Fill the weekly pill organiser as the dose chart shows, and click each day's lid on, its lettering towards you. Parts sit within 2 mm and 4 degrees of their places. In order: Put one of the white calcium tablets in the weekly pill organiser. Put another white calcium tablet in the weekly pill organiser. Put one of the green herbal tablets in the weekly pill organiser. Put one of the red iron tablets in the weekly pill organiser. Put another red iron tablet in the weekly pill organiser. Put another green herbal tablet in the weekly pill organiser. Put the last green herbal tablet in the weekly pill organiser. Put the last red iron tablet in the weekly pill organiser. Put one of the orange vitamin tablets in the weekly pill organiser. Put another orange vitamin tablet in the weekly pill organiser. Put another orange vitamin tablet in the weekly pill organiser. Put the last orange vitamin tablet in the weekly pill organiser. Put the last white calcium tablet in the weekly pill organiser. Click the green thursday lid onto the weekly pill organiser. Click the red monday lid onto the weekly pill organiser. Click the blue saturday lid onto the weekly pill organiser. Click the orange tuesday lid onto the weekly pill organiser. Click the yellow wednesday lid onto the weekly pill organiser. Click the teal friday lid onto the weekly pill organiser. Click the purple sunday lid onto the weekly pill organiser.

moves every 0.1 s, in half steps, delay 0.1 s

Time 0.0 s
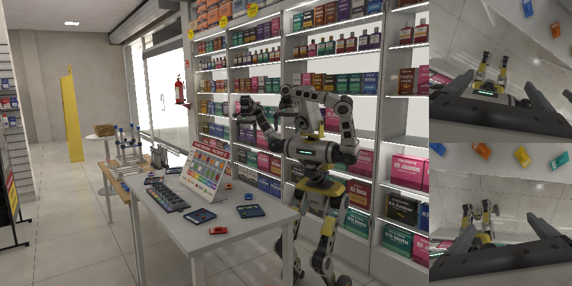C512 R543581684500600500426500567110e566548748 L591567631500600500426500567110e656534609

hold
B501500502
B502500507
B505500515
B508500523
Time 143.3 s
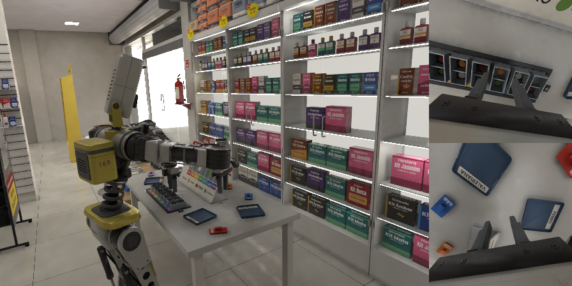C512 R502622568500600500450500414040e499562496 L438631602500600500550500413050e400557660

hold
L490500525500500500478
L481498555
L469496585
L459496606
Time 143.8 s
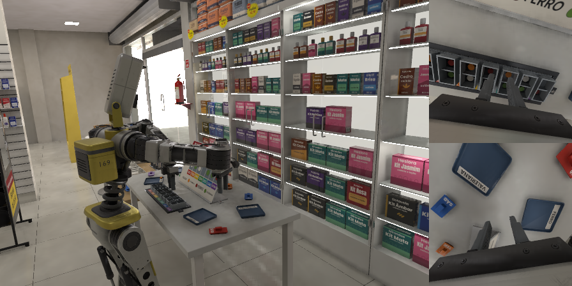C512 R502622568500600500450500414040e499562496 L435631609500600500550500413028e395556663

L454496617e393482550
L453496620
L455494619
L453494620501500502500
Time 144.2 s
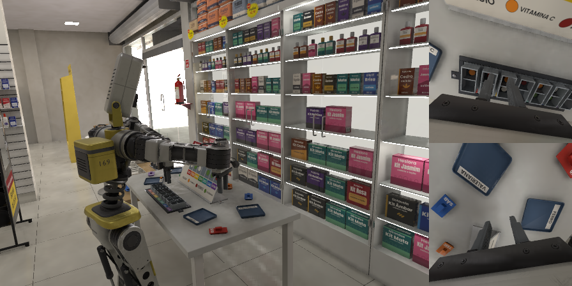C512 R502622568500600500450500414040e499562496 L426630634501600500550499413028e373553674

L453496620
L453496620
L455496619
L455496619e435498495
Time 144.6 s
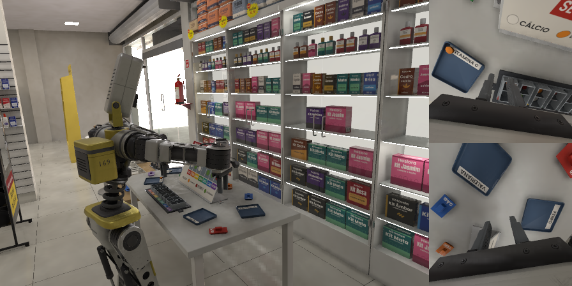C512 R502622568500600500450500414040e499562496 L416629660500600500550500413028e351553677

L455500619e447498493
L457508611e459504494
L469520581e483510497
L481526547
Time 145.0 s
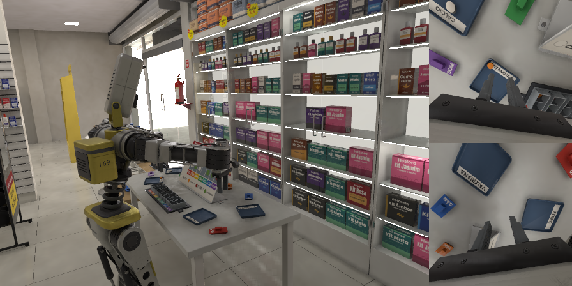C512 R502621568500600500450500414040e499562496 L407630685500600499550499413028e339553676

L494524519
L500516504
L502508499
hold
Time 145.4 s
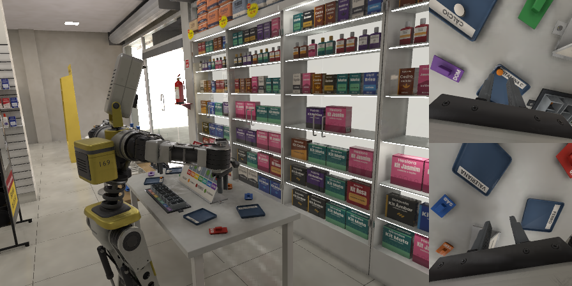C512 R502622568500600500450500414040e499562496 L405634688500600500550500413028e338555676

hold
L500500500
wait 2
L500518500500510500472
L502534499500516500500
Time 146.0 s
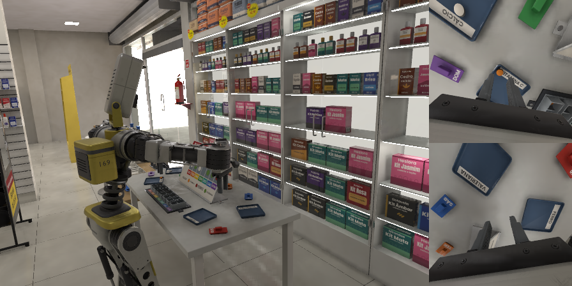C512 R502622568500600500450500414040e499562496 L405634689500600500549500413028e338555676

L500534500500514500500
L500524500
L500516500
L500510500
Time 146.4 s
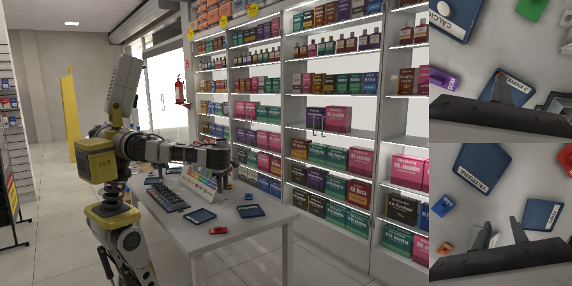C512 R502622568500600500450500414040e499562496 L405641688500600500542500409000e340557676

hold
hold
L497506495
L496506488
L495506485
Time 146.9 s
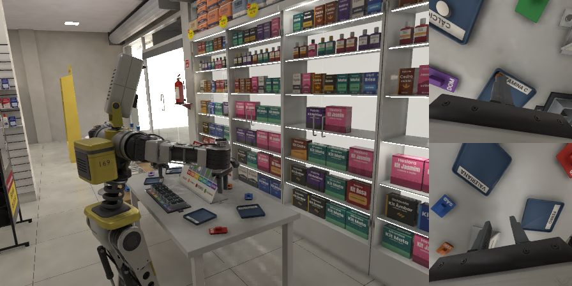C512 R502622568500600500450500414040e499562496 L405641688500600501542500409000e340558676

L494506483
L494506483
L494506483
L494506483
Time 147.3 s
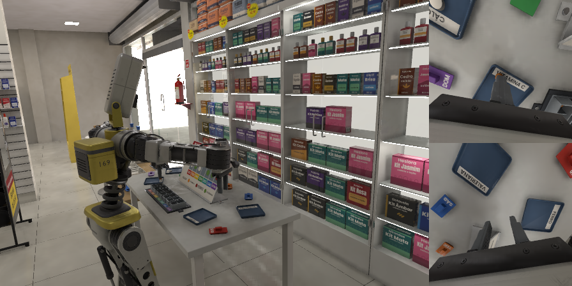C512 R502622568500600500450500414040e499562496 L405641685500600501542500409000e339558676

L493506486
L495506489
L496504496
L497492499
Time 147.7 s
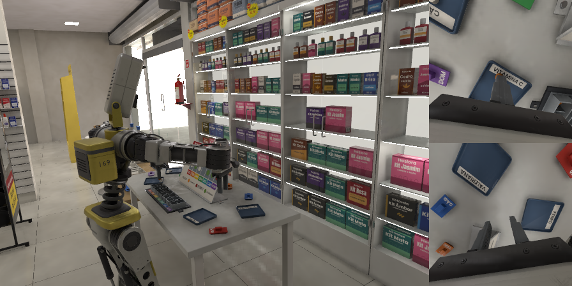C512 R502622568500600500450500414040e499562496 L404641683501600501542500409000e338558676

L498480501
L503470505
L501470506500500500528
L500482504
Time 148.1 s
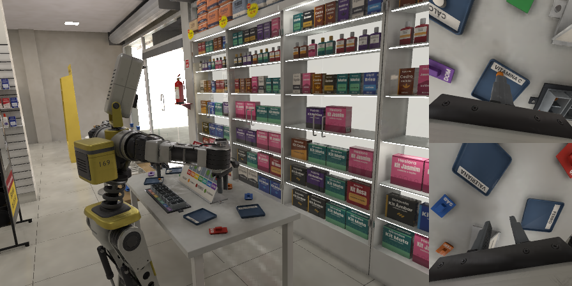C512 R502622568500600500450500414040e499562496 L404637683500600500542500409000e337556676

L501494502
hold
hold
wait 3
L500516500498490501500
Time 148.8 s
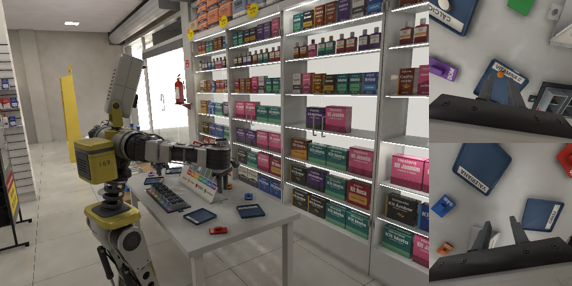C512 R502622568500600500450500414040e499562496 L404635684500600500542500409028e337556676

L500532500498482501500
L500534500500486500500
L502524499
L502514499
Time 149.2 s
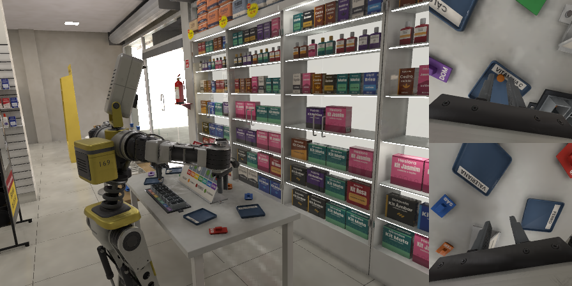C512 R502622568500600500450500414040e499562496 L404641684500600500550500413028e338558676

L500510500
hold
hold
L500500500500500500497
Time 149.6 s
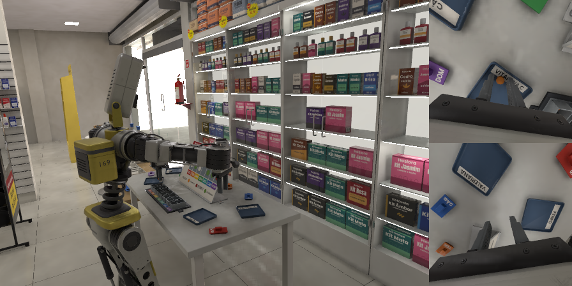C512 R502622568500600500450500414040e499562496 L404642684500600500550500413028e339559676

hold
L500500500500500500497
hold
L500500500500500500497
